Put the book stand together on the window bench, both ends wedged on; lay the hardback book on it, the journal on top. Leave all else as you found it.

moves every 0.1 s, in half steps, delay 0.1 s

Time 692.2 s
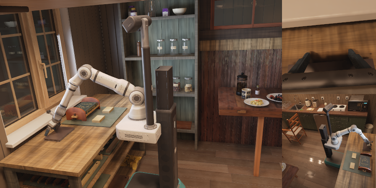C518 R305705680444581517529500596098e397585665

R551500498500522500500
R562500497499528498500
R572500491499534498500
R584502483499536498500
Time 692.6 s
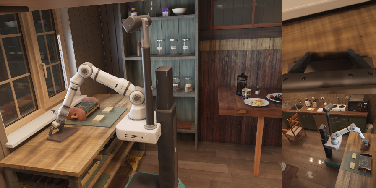C518 R317705679448581528548500588098e400580661

R591502471501536497500
R593502462501532497500
R590500453499528498500
R585502446498522496500
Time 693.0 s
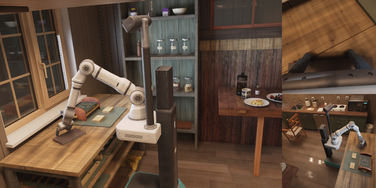C518 R337705671457582538567501574098e405574652

R579502440498516496500
R577502435498510496500
R572500431499506498500
R568500428501502497500
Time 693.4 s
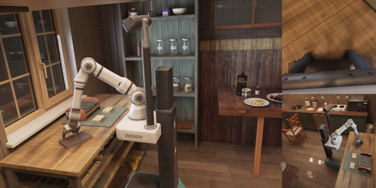C518 R351705659461583541573501568098e408571644

R567500424498496496500
R564502424498492496500
R562502425499488498500
R561502423499482498500
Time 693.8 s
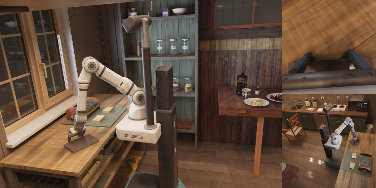C518 R366705643461583539571500570098e414568632

R563502422498476496500
R562500425498474496500
R554500435499474498500
R545500447499474498500
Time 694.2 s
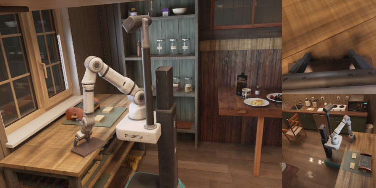C518 R380705625455584530556500583098e424565619

R539502457499476498500
R530498466499480498500
R511480483
R496460497498498501496
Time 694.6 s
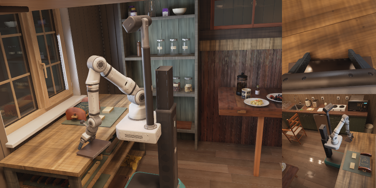C518 R386705618452585524544500590098e428564615

R503450496496510505500
R519452488492518511490
R530464480490524516500
R535478477489528517494
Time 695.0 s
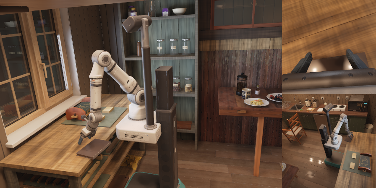C518 R390694616449582525553508584088e438556617

R535488472489528517500
R536494470487526518495
R537496467486526521500
R537498467486526521495
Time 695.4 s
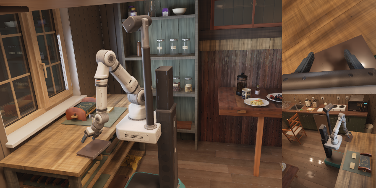C518 R398692609443577528567524570078e445556610

R536498465486524521500
R534498466483524520496
R534498466482522521500
R534498466483520523495
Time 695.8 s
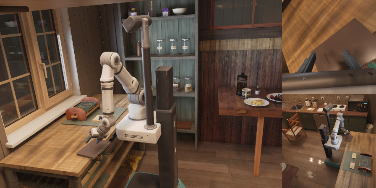C518 R406692602437572529573543553069e453558601

R534498466483520523500
R532496467482520521495
R531498468480520522500
R531498468478518523495
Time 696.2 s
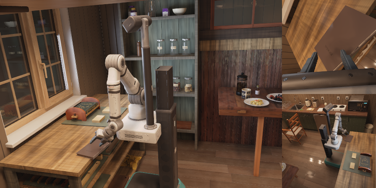C518 R412691595431566530572559537059e459561595

R531498468477518521500
R529496469479518520496
R528498472479518520500
R525502474477518521497
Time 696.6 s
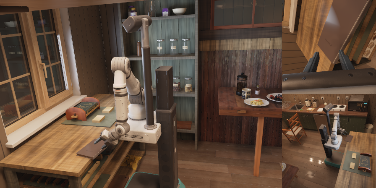C518 R419691588425559530565574517050e467564589

R518510479477518521500
R510516485481520519500
R502524490482522518500
R496528497482524518500
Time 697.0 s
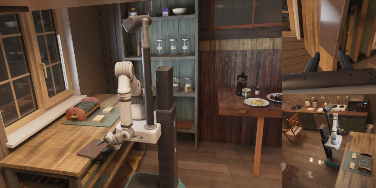C518 R422694584421551533552585492047e472572581

R495528498486520516500
R496520500490516512500
R498510501495508507500
hold
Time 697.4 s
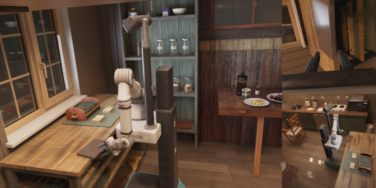C518 R422699584421547539542588480047e471578577

R500500500
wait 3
R500500500
R499500498
hold
hold
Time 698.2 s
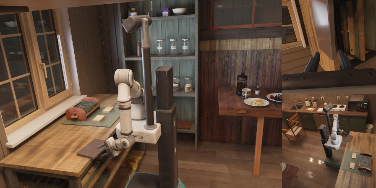C518 R422699584420547538542589480047e471579576

hold
R500510518505500509500
R501518536510500519500
R500524543514500527500
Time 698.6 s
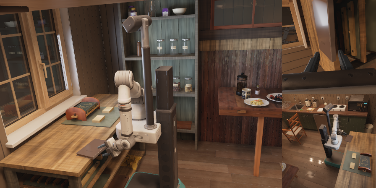C518 R422700587418542540538591482047e471581575

R499526546513500529500
R496524547513500529500
R491520543515500528500
R479512534513500525500
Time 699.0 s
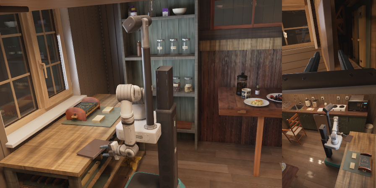C518 R421705596412520543518598492047e473598566

R468506526510500519500
R464502521507500517500
R468500517507500514500
R482498509505500509500
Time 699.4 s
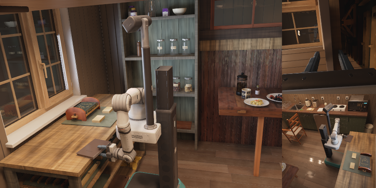C518 R414707602410502544502600500047e464613563

hold
R500500500
R500500500500500500460
R500500500500500500460
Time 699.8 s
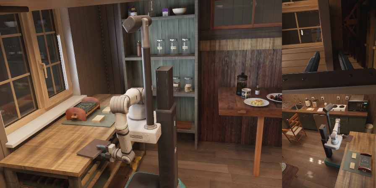C518 R413707603410500544500600500047e463614563

R500500500500500500460
R500500500500500500460
hold
hold
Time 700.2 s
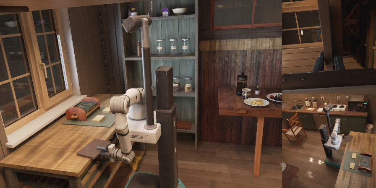C518 R413707603410500544500600500017e463614563

hold
hold
R500496500
R500484500
R500470500
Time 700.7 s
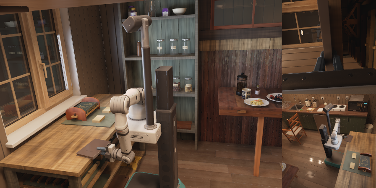C518 R413707603410500544500600500017e463614563

R500462500
R500460500
R500462500
R500468500
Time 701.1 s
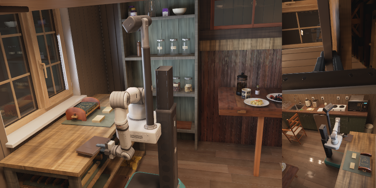C518 R413700602410501544501600500017e463607565

R500482500
hold
R500498500
hold
R497496504501500502500
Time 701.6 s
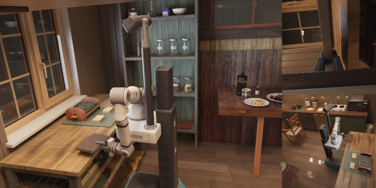C518 R413696602410501544501600500017e464602566

R480484517
R460470535500498500500
R443458550501498497500
R435452557501498497500
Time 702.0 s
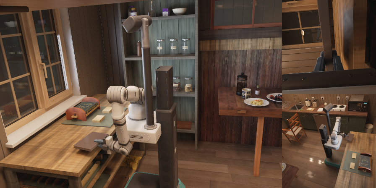C518 R408692606410501543501600500017e458599569

R431450559499498498500
R431450559499498498500
R431450559499498498500
R431450559499496498500
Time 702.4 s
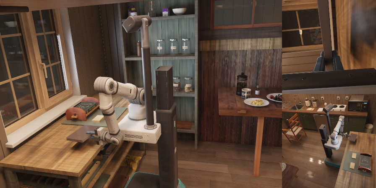C518 R391681620409504541504600499017e436585586

R431454561499496498500
R432460565499498498500
R432464569499498498500
R434470573499498498500
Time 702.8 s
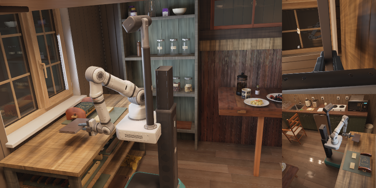C518 R376672634408507539506600498017e423574608

R436476576499498498500
R437478578499498498500
R441478581499498498500
R447478584499496498500
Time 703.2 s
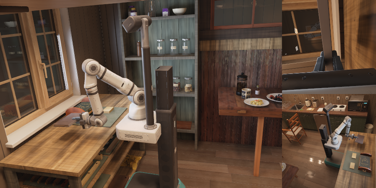C518 R364667648408509537508600497017e416569625

R453476588499496498500
R461474593499498498500
R469472595501498497500
R478470595499498498500
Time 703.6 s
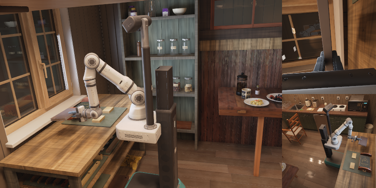C518 R353663667407512535511599496017e415563648

R487468595499498498500
R496468595499498498500
R505466597499498498500
R514464596499498498500
